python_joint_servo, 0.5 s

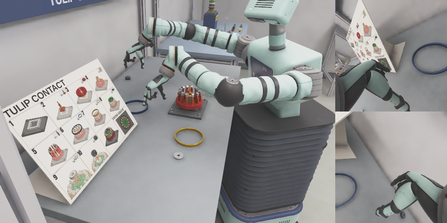R joints 107 54 -66 78 97 -103 94, 687 -183 161, 0 0 -100, 96 -26 0, 43, tips 13 1 105, 13 77 105, 5 37 63. L joints 102 33 -64 84 96 -124 131, 626 31 85, -1 -1 -100, -92 -38 1, 60, tips 13 11 103, 13 -88 104, 5 -36 63. Torso joints 144. Base. Camera 749 912 563, -17 -84 -51, -98 20 1
right.servo_j([1.860, 0.940, -1.157, 1.358, 1.690, -1.792, 1.637])
right.gripper.move(0.043)
right.move_thumb(0.013, 0.001, 0.105)
right.move_index(0.013, 0.077, 0.105)
right.move_middle(0.005, 0.037, 0.063)
left.servo_j([1.774, 0.576, -1.117, 1.459, 1.668, -2.160, 2.295])
left.gripper.move(0.060)
left.move_thumb(0.013, 0.011, 0.103)
left.move_index(0.013, -0.088, 0.104)
left.move_middle(0.005, -0.036, 0.063)
torso.move(0.144)
base.move(0.000, 0.000, 0.000)

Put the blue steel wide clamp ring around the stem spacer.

right.servo_j([1.798, 0.935, -1.088, 1.338, 1.658, -1.650, 1.480])
left.servo_j([1.733, 0.552, -1.074, 1.420, 1.544, -2.035, 2.227])
left.gripper.move(0.053)
left.move_thumb(0.013, 0.005, 0.104)
left.move_index(0.013, -0.081, 0.105)
left.move_middle(0.005, -0.036, 0.062)
